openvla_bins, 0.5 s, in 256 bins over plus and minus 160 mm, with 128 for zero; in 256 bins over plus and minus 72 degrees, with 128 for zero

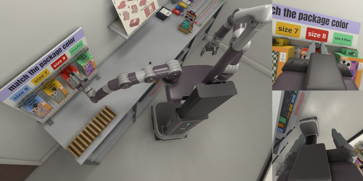R 619 -319 1503, -2 42 91, 99 -8 6, 94. L -433 -110 1175, -64 -72 -27, 63 -70 34, 18. Base. Camera 1435, 2 -42 -91

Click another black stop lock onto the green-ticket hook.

128 128 128 128 128 128 255 133 131 128 128 128 128 120 128 128 128
